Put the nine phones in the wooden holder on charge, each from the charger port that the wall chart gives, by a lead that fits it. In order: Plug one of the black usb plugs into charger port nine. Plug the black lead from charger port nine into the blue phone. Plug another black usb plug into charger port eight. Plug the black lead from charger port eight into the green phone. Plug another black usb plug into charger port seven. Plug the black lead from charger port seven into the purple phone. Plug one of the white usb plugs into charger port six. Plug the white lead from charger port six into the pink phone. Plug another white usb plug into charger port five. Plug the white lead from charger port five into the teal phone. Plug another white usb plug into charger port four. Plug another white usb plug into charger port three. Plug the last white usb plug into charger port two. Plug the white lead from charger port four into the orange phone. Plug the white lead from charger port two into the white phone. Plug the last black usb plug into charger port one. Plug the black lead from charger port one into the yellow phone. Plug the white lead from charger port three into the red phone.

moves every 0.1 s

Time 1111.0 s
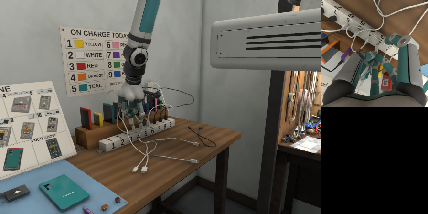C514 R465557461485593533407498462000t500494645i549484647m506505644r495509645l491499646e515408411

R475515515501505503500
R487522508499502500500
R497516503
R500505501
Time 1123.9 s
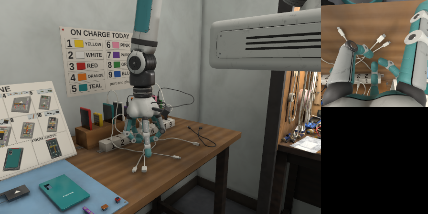C514 R484567411500600500401500516019t500482632i610464632m510514633r490514633l388464631e509406399

Ri504499496
R502499500i503499497
hold
hold
hold
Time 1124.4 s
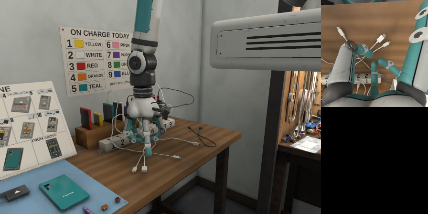C514 R484567411500600500401500516020t500482632i613463629m510514633r489515633l387463629e509406399

R501510499500508500500
R501521499500516500500
R501526499500518500500
R502525499500517500500
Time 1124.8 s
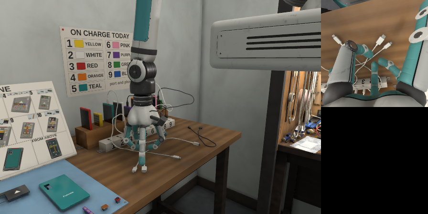C514 R484574411500600500406500533020t500482632i613463629m510514633r489515633l387463629e506413401

R502524499500511500500
R501524500
R501521500
R501516500501500501500
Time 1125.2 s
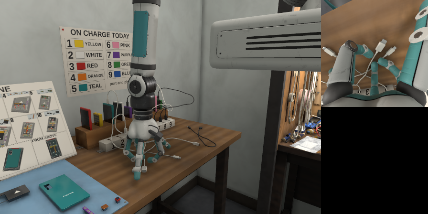C514 R484585411501600499409501543020t500482632i613463629m510514633r489515633l387463629e501422403

R502511500
R502507500
R501503500
Rm501501500
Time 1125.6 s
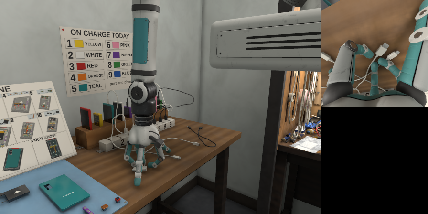C514 R484588411500600500410500543019t500482632i613463629m510514632r490514632l387463629e500425403

hold
hold
Rt500503500m498498501r502497500
Rt500505500m498497501r503496500
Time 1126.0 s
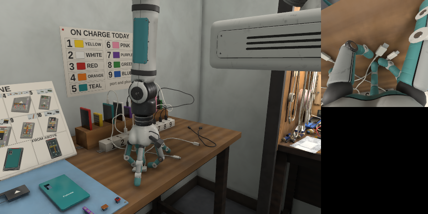C514 R484588411500600500410499543017t500483632i613463629m510513632r490513632l387463629e500425403

hold
Rt500504500m497496500r503496500
Rt500505500m497496500r503496500
Rm497496500r503496500
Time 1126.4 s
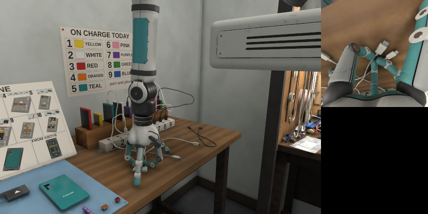C514 R483588411499600501410499543007t500489632i613463629m507509633r493509633l387463629e500425403

Rt500505500m497496500r503496500
Rt500505500m497496500r503496500
Rt500505500m496496500r504495501
Rt500505500m496495501r505495501
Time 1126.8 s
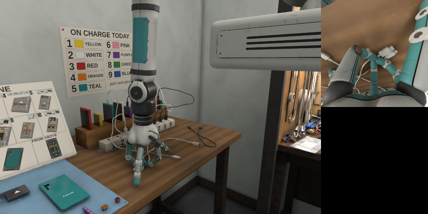C514 R483588411499600501410499543001t500493633i613463629m506507634r494506634l387463629e500425403

Rt500501499m495495501r504497500
Rt500504496i499500501m497497496r504497497
Rt500511490i495501504m493492491r508491492l503501502
Rt500518484i494502505m490488485r512487486l506502505
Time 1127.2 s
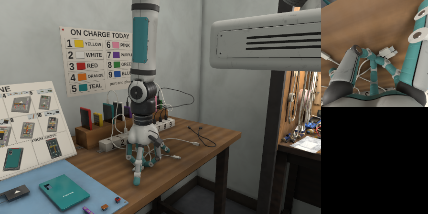C514 R483588411499600501410499543000t500493634i611464631m506506634r495504634l389464631e500425403

Rt500519483i494502505m488486485r513486486l508502507
Ri494502505l507502505
Ri494502505l505501504
Ri494502505
